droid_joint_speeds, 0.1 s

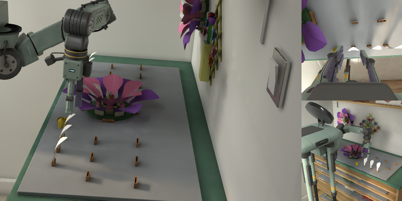R joints -29 112 68 122 -124 -96 -95, 489 -225 127, -6 1 -100, -7 -100 -1, 48. Torso joints 574. Base. Camera 668 -1512 695, 4 92 -39, 100 -1 8

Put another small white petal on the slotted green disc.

[0.01, -0.01, -0.02, -0.02, 0.00, -0.01, -0.09, 0.60, -0.007, 0.000, 0.000, 0.00]
